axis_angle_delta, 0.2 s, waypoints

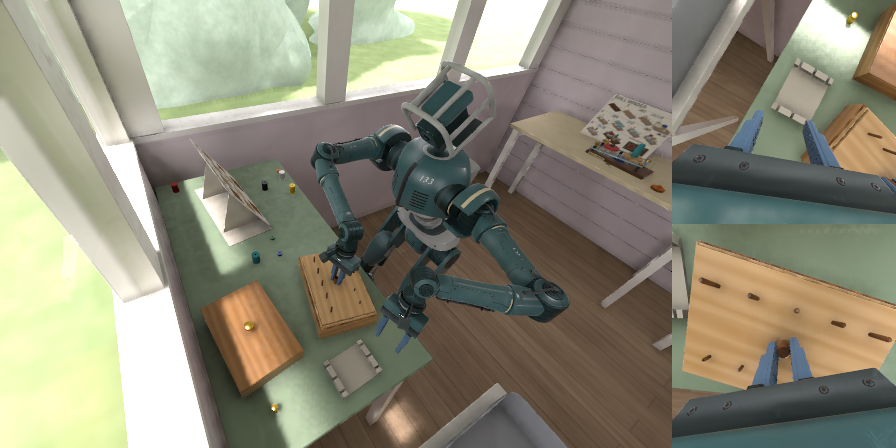R 462 94 91, 19 6 -98, 29 -96 0, 17. L 468 370 159, 37 11 -92, 30 -95 1, 56. Base. Camera 833 576 949, -41 -58 -70, -85 52 8

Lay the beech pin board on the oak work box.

right position: 0.0 0.0 -0.9; rotation: 0.10 -0.12 -0.99 0.5; gripper: 0.0
left position: 0.0 -0.1 0.0
